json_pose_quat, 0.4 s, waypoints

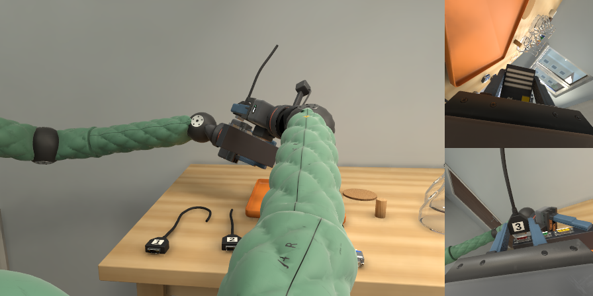R 910 -14 249, 2 100 7, 90 1 -43, 39. L 1000 8 133, 46 -84 -29, 42 -8 90, 56. Camera 458 -626 313, 53 83 -19, 84 -54 -1
{"right": {"position": [0.910, -0.014, 0.249], "rotation": [0.616, -0.579, -0.357, -0.397], "gripper": 0.039}, "left": {"position": [1.000, 0.008, 0.133], "rotation": [0.594, 0.734, 0.326, 0.049], "gripper": 0.056}}

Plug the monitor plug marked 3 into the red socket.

{"right": {"position": [0.908, -0.010, 0.247], "rotation": [0.617, -0.575, -0.357, -0.401], "gripper": 0.029}, "left": {"position": [1.000, 0.009, 0.133], "rotation": [0.593, 0.734, 0.327, 0.049], "gripper": 0.046}}
